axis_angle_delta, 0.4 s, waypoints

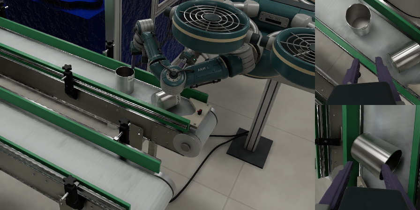R 298 61 124, 20 65 -73, -7 -74 -67, 54. L 415 195 238, 25 -28 -93, -73 -68 0, 29. Camera -155 1210 1006, 32 -70 -64, -88 -47 8

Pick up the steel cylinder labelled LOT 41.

right position: -0.2 -0.8 -0.8; rotation: 0.47 0.25 -0.84 14.6
left position: 0.0 -0.1 0.0
